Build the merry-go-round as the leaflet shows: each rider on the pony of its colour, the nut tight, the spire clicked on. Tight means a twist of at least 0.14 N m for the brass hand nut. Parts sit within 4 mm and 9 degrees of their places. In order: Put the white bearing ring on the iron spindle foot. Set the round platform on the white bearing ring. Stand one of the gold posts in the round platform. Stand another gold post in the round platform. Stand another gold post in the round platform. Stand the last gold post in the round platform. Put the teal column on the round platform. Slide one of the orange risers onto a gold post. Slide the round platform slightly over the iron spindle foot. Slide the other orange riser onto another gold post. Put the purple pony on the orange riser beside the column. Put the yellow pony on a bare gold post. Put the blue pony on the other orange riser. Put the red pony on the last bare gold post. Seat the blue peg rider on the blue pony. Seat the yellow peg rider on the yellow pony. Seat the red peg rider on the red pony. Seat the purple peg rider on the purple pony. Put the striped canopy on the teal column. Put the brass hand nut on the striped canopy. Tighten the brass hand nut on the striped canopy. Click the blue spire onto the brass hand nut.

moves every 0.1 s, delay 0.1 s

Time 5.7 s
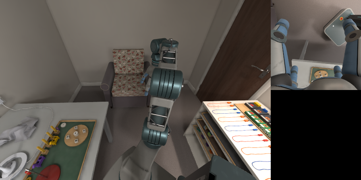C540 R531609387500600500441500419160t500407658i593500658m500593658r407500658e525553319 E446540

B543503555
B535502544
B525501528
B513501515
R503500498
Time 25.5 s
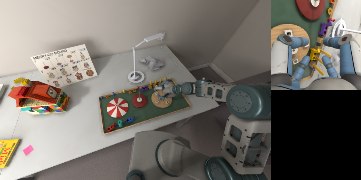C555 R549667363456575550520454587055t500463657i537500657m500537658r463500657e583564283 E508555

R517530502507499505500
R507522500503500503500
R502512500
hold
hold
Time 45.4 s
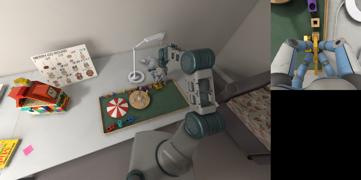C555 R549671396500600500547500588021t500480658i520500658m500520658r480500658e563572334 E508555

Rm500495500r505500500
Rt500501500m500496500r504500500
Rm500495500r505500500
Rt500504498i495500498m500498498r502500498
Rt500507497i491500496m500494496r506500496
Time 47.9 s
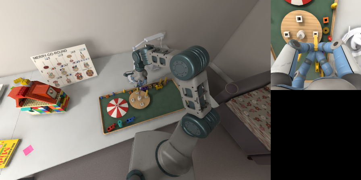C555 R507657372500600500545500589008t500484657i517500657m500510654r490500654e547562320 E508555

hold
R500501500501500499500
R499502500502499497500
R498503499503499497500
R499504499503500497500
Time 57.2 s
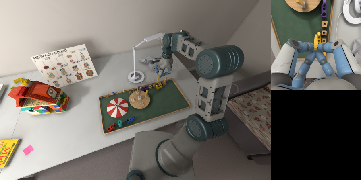C555 R544640378499600500546500589009t500483656i517500656m500511654r489500653e566555311 E508555

R463489454
R463489454i492499496
R464492454i492499496
R466505456i492499496
R470521461i492499496
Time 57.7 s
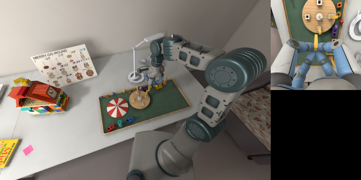C555 R525635354499600500545500589009t500483656i517500656m500511654r489500653e565549297 E508555

R479537474i492498496
R490547487i492498496
R497542496i492498496
R500530499i492498496e492508510
R501516500i492498496e496505505
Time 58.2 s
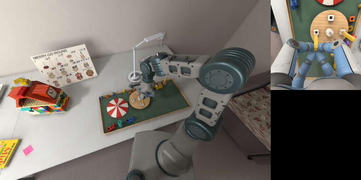C555 R517653344500600499545501589009t500483656i517500656m500511654r489500653e560551300 E508555

Ri492498496e499502502
R500500500i492498496
Ri492498496
R500500500i492498496
R498502500500499499500i492498496
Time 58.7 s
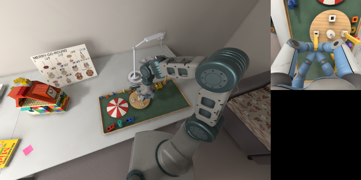C555 R517657344499600499545501589009t500483656i517500656m500511654r489500653e559552301 E508555

R497504500500498498500i492498496
R497505501500498498500i492498496
R499505501i492497496
R500506500501499500500i492497496
R500506499i492497496
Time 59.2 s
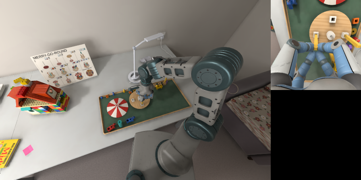C555 R516659344502600499543500590009t500483656i517500656m500511654r489500653e557552303 E508555

R500506500500500500500i492497496
R500505500i492497496
R500505500i492497496
R500505500i492497496
R500503500t499506497i492497496
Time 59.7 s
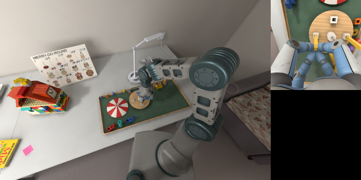C555 R516662344502600500543499590009t500483656i517500656m500511654r489500653e555553304 E508555

R500501500i493497496
Ri493497496
Ri492497497
Rt500504499i494498498m500498499r503500499
Rt500501500i498499500m500499500r501500500
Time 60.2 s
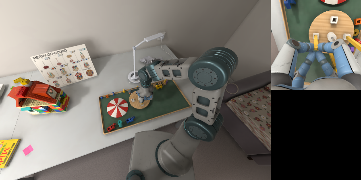C555 R516663344502600500543499590009t500483655i517500656m500511654r489500653e555553304 E508555

Rt500499500i501500500m500501500r499500500
Rt500497500i503500500m500503500r497500500
Rt500497499i503500499r497500499
Rm500502500
hold
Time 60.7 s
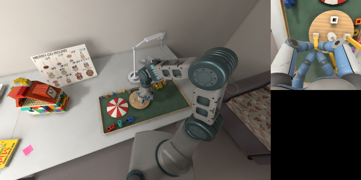C555 R516663344502600500543499590016t500479656i521500656m500514654r486500653e555553304 E508555

Rt500499501i501500501m500505502r495500502
R500498500t500498501i502500501m500507502r493500503
R500486500t500498501i503500501m500508502r492500503
R500470500t500498501m500506502r494500503
R502454502r496500502
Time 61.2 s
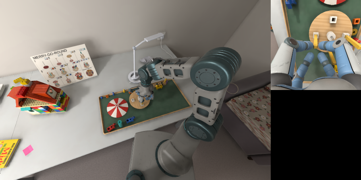C555 R516657344501600500543499590025t500477657i523500657m500522656r479500656e558552301 E508555

R506447507m500502501
R519457520m500502501
R532474533r499500500
R539495542499501500500
R541511544
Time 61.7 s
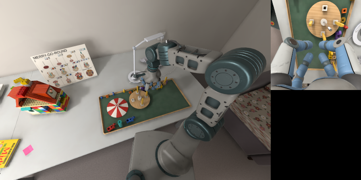C555 R526638355501600500543500590028t500476657i524500657m500524657r477500657e564550298 E508555

R542518544500501500500
R543519545501501500500e507514529
R543520545e509518531
R543520544501501500500
R542520545
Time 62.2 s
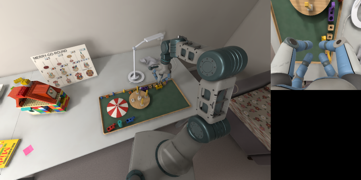C555 R549648379500600499544501590029t500476657i524500657m500524658r476500657e567556313 E508555

R542520545501501500500
R541521543
R537523539502501500500
R525525527
R513525514
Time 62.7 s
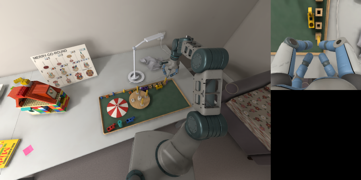C555 R570660401499600499546501589029t500476657i524500657m500524658r476500657e573569332 E508555

R504516505
hold
R499500500
hold
hold
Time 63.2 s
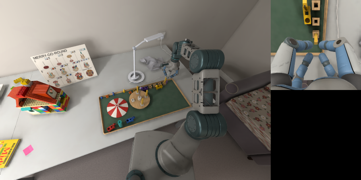C555 R572665403500600500546500589029t500476657i524500657m500524658r476500657e574573336 E508555

hold
R500506500
R500512500499500500500
R500514501
R500513501
R500508500
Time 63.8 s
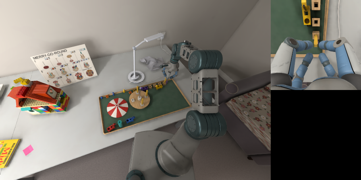C555 R572670403500600499546501589029t500476657i524500657m500524658r476500657e574576338 E508555

hold
hold
hold
Rt500510500i489500500m500489500r511500500
Rt500502499i497500498m500496498r504500498
Rt500503500i497500500m500496500r504500500
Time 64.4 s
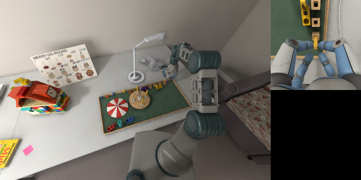C555 R572671403500600499546501589018t500481657i519500657m500519658r482500657e574576338 E508555

Ri501500500m500495500r505500500
Rt500499501i502500501m500497501r503500501
Rm500495500r504500500
Rt500503499i497500499m500497499r502500499
Rt500506497i491500496m500493496r506500496
